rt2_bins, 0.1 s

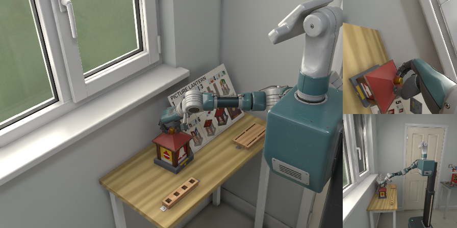R 655 -142 174, 15 -29 -94, 90 43 1, 32, tips 15 23 124, 24 70 126, 6 70 126, -10 42 59, -22 40 53. Base. Camera -240 871 1192, 54 -62 -57, -77 -64 -5

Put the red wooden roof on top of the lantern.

0 128 128 128 128 128 128 87 128 124 128 128 133 128 128 132 128 128 128 128 127 128 128 128 128 128
